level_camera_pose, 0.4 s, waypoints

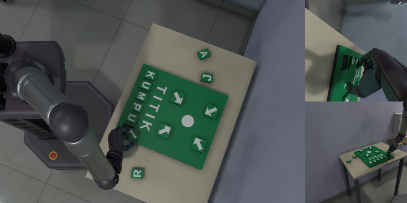R -92 1336 186, 63 69 36, -50 0 87, 29, tips 15 15 124, 15 73 125, 7 45 63, -10 42 56, -22 42 51. Base. Camera 1395, 0 97 23, 100 0 0
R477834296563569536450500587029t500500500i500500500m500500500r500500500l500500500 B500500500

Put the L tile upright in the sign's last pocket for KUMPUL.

R475835300547569555424500565013t501516498i503485497r500499501
